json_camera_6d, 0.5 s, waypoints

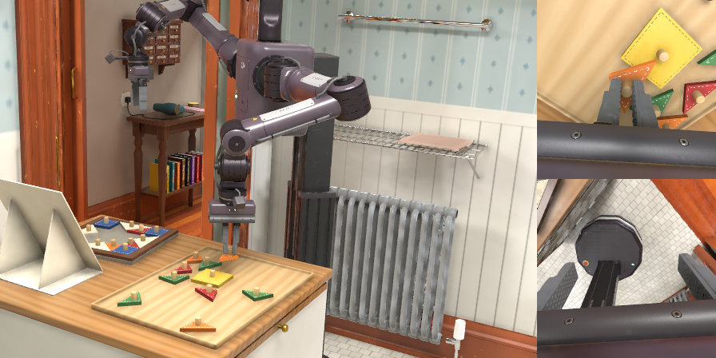R -408 -237 2199, -1 97 23, -37 -22 91, 110. L -95 172 1722, -5 97 25, -99 -1 -16, 11. Base. Camera 682, 5 -97 -25
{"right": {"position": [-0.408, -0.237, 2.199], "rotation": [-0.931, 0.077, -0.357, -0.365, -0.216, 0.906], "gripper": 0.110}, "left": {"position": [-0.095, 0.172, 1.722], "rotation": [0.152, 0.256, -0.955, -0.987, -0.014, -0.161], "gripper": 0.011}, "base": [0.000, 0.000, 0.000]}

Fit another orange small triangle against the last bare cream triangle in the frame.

{"right": {"position": [-0.409, -0.237, 2.198], "rotation": [-0.931, 0.077, -0.357, -0.365, -0.214, 0.906], "gripper": 0.110}, "left": {"position": [-0.276, 0.142, 1.808], "rotation": [-0.252, 0.233, -0.939, -0.966, -0.111, 0.232], "gripper": 0.000}, "base": [0.000, 0.000, 0.000]}
